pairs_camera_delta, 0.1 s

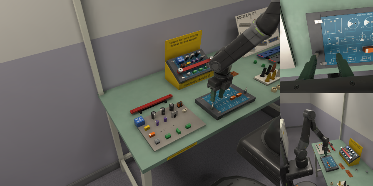R 382 22 933, 9 79 61, 88 -35 32, 43. Base. Camera 693, -8 -79 -61

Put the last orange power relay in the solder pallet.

position x=-50 y=+18 z=-17 rotation rx=-0.3 ry=-0.2 rz=+0.3
